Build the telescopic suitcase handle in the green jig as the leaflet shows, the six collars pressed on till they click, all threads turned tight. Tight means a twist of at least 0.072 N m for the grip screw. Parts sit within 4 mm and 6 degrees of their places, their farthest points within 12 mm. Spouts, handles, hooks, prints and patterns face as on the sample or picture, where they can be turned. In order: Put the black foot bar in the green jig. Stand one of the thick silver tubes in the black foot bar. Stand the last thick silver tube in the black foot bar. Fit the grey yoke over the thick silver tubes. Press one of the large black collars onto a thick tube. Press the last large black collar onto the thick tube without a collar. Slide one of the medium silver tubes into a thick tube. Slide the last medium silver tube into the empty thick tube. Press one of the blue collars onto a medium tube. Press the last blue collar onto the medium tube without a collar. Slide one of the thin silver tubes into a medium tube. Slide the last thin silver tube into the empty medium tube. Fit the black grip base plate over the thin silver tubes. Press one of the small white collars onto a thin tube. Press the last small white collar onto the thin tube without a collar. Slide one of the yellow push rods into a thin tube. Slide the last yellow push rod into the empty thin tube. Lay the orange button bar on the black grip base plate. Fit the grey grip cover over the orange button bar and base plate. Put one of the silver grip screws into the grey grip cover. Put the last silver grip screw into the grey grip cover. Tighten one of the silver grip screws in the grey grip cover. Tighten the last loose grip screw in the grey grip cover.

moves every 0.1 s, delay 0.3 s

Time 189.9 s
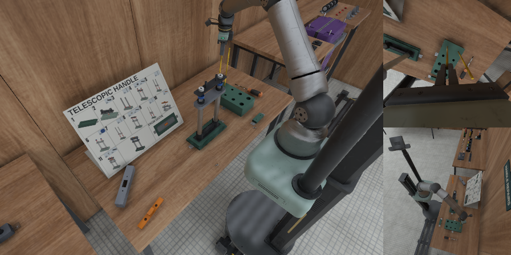C548 R544658529500600500524500597005e572563451

R500468500
R500466500
R500466499
R500464495
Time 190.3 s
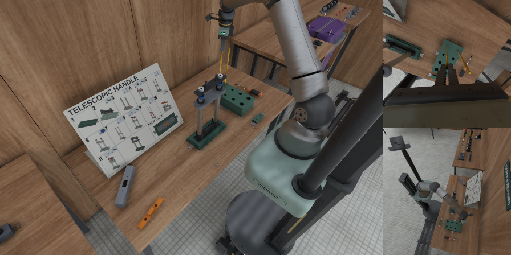C548 R544651529500600501524500597005e573560449

R499462489
R497459480
R496459474
R497458471
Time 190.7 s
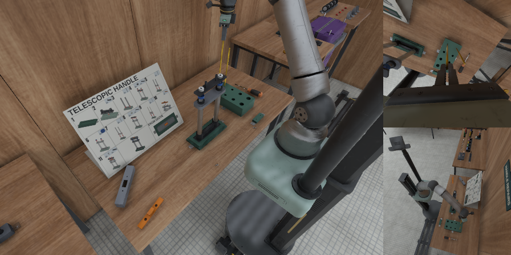C548 R544635528500600500524500597005e574555445

R497458471
R496458471
R496458471
R496458471
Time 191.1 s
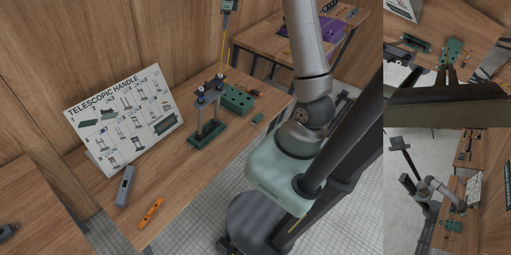C548 R543615516500600501524499597005e578544431

R496458472
R496458472499500500500
R496458471
R497458471
